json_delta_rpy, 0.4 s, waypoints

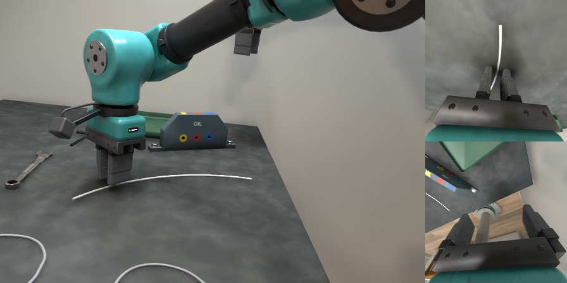R 701 -318 1029, 0 0 -100, 0 -100 0, 94. L 812 120 827, -1 0 -100, 89 -46 -1, 19. Camera 515 656 1081, 23 -93 -29, -95 -28 11

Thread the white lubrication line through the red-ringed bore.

{"right": {"position": {"x": -0.1, "y": 0.1, "z": 0.0}}, "left": {"position": {"x": -0.7, "y": 0.2, "z": -15.4}, "rotation": {"roll": 0.0, "pitch": -0.1, "yaw": 0.0}, "grip": 0.17}}
